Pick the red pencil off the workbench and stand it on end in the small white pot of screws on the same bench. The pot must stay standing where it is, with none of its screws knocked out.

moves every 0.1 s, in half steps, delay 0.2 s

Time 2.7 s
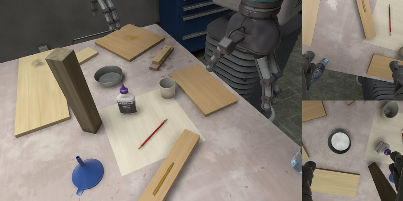C546 R453578428500600500559500419126t500425646i512574647m488574647e474532522 L540577336500600500441500581126t500575645i512426647m488426647e633534343

R501498503 L501496503
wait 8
L499498502t500499500i500501500m500501500
L492500503t500494500i500506500m500506500
L483504503t500488500i500512500m500512500
L471510502500498500500t500488500i500512500m500512500
L462514500500496500500t500490500i500511500m500511500
L454520503497496501500t500493500i500511500m500511500
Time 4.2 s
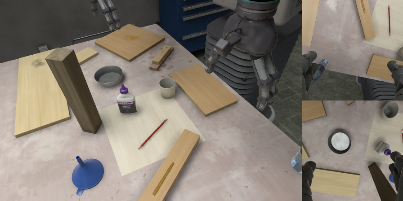C546 R453578428500600500559500419126t500425646i512574647m488574647e474532522 L537579336500600500441500581115t500567646i512435647m488435647e629534343

L452524504497496501500t500495500i500511500m500511500
L453526506500494500500t500495500i500511500m500511500
L454528509500494500500t500494499i500511498m500511498
L455528512499494502500t500493500i500511494m500511494
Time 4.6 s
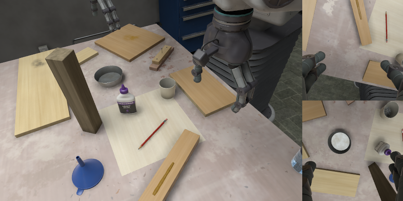C546 R453578428500600500559500419126t500425646i512574647m488574647e474532522 L527584336500600500438500579093t500558646i512448647m488448647e620535344

L457530511499494502500t500492500i500512489m500512489
L456532513500494500500t500491499i500513486m500513486
L458534513500494500500t500491495i500511489m500511489
L460534514499494502500t500491492i500510494m500510494
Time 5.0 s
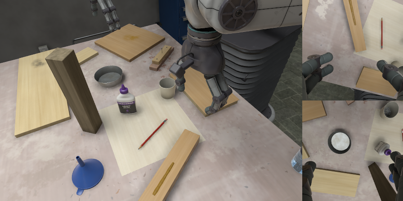C546 R453578428500600500559500419126t500425646i512574647m488574647e474532522 L517591338500600500435500576070t500550646i512463639m488463639e610537345

L460536514499494502500t500491489i500510498m500510498
L461536517500494500500t500488487i500506499m500506499
L463538518500494500500t500490491i500505500m500505500
L467538518499492502500t500492495e458514513
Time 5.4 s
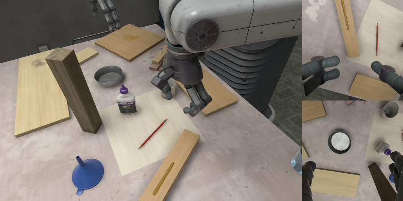C546 R453578428500600500559500419126t500425646i512574647m488574647e474532522 L508599341500600500432500573045t500537637i512475631m488475631e602540347

L467540518499494502500t500494499i500502500m500502500
L467538518499494502500t500494500
L469542519500494500500t500496500
L471542519500494500500t500496499i500502499m500502499
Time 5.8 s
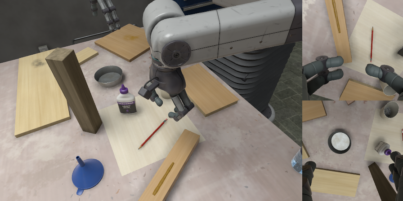C546 R453578428500600500559500419126t500425646i512574647m488574647e474532522 L501608345500600500428500570032t500527629i512478631m488478631e594543350

L473544520499494502500t500499500i500500499m500500499
L474542518499494502500i500501500m500501500
L475546519t500499500i500499500m500499500
L478544518500496500500t500499500
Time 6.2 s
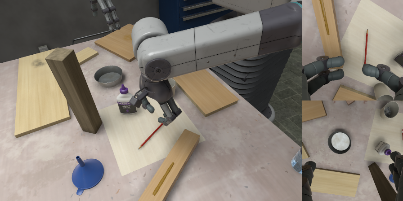C546 R453578428500600500559500419126t500425646i512574647m488574647e474532522 L494618349500600500425500566027t500523629i512479630m488479630e587548353

L480546519500496500500
L482548518
L485548517499498502500
L490544515
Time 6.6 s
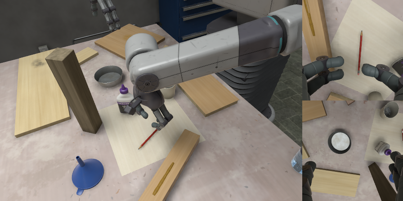C546 R453578428500600500559500419126t500425646i512574647m488574647e474532522 L489628353500600500423500564027t500523629i512479630m488479630e581553357

L494538513
L498534513
L500526509
L502518505
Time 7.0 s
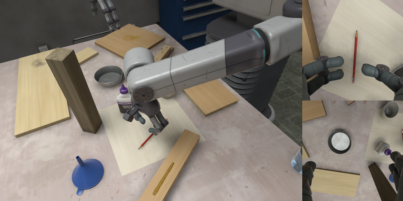C546 R453578428500600500559500419126t500425646i512574647m488574647e474532522 L486638356500600500423500564027t500523629i512479630m488479630e579558359

L503512504
hold
L502500501
hold
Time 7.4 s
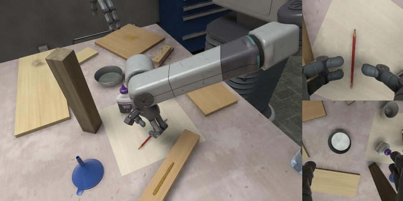C546 R453578428500600500559500419126t500425646i512574647m488574647e474532522 L486642357500600500423500563027t500523629i512479630m488479630e578560359

hold
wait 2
L505494503
L505492503
hold
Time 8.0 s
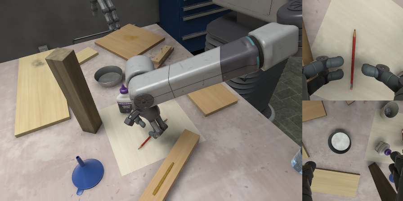C546 R453578428500600500559500419126t500425646i512574647m488574647e474532522 L486643357500600500423500564027t500523629i512479630m488479630e578560359

hold
hold
L501514503t500495500i500505500m500505500
L500532504
L500544504
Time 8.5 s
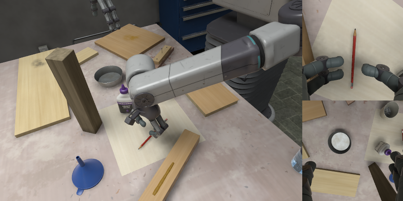C546 R453578428500600500559500419126t500425646i512574647m488574647e474532522 L487642357500600500423500563027t500522629i512479630m488479630e578560359

L501546503t500501500i500501500m500501500
L503540499498500499500t500499499i500501499m500501499
L504530500t500498500i500504500m500504500
L504518502t500496500
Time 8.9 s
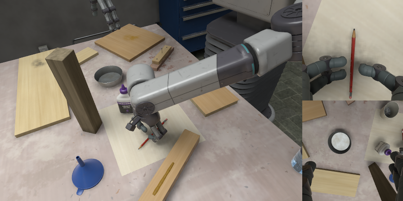C546 R453578428500600500559500419126t500425646i512574647m488574647e474532522 L486652357500600500423500564019t500519629i512483630m488483630e577565361

L503510504t500496501i500504501m500504501
L502502501t500496500i500504500m500504500
Li500505500m500505500
Lt500497500i500505500m500505500
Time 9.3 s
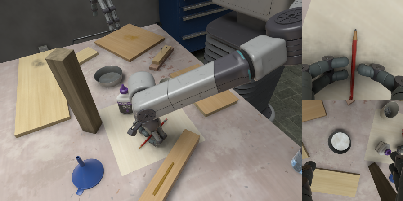C546 R453578428500600500559500419126t500425646i512574647m488574647e474532522 L486656357500600499423501564011t500515629i512487630m488487630e576567362

L502500501t500497500i500505500m500504500
Lt500497501i500504501m500504501
Lt500499501i500504501m500504501
Lt500500499i500500499m500501500
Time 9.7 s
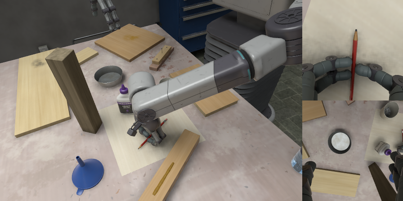C546 R453578428500600500559500419126t500425646i512574647m488574647e474532522 L486656357500600499423501564003t500512629i512492630m488492630e576567362

L504500502t500498498i500501498m500501498
L502494501
L502484501t500496499i500503499m500502499
L502474501
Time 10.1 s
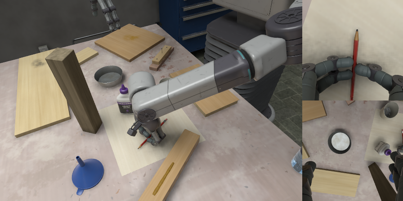C546 R453578428500600500559500419126t500425646i512574647m488574647e474532522 L486656357500600499423501564002t500511629i512493630m488493630e576567362

L504470502
L503466504m500503499
L504462502t500497498i500503499
L502458501t500496498m500504499e496480500
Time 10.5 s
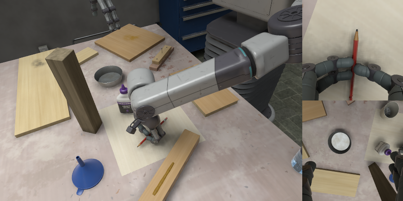C546 R453578428500600500559500419126t500425646i512574647m488574647e474532522 L486652357500600499423501563000t500510629i512493630m488493630e577564361

L502456501i500504498m500504498e496478500
L502462501
L504472502t500495497i500505498m500504498
L504484502
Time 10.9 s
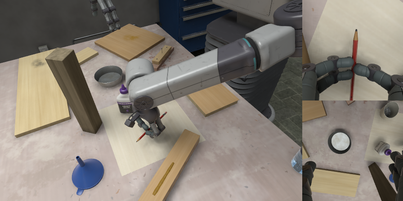C546 R453578428500600500559500419126t500425646i512574647m488574647e474532522 L486643357500600499423501563000t500510629i512494630m488493630e578559359

L502492501
hold
hold
L510478502496502505500
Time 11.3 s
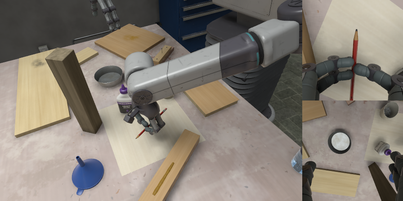C546 R453578428500600500559500419126t500425646i512574647m488574647e474532522 L486641357500600499423501563000t500510629i512494631m488494630e578558359

L517458506489502510500
L525440512482502516500
L532434522475504519500
L532434531474506523500
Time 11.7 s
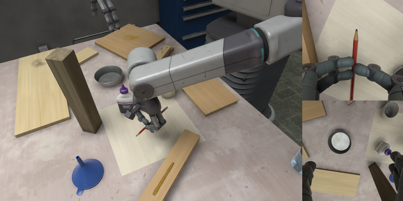C546 R453578428500600500559500419126t500425646i512574647m488574647e474532522 L488636358495600494423500564000t500510629i512494631m488494630e584551355

L531444537474506523500
L529454541474504523500
L526456543474504523500
L525460545474504523500
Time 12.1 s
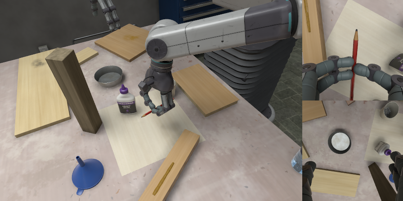C546 R453578428500600500559500419126t500425646i512574647m488574647e474532522 L494623363478594476426500567000t500510629i512494631m488494630e595539350

L524464547474504523500
L521468550474504523500e493462514
L520470551474504523500
L518472555473506525500
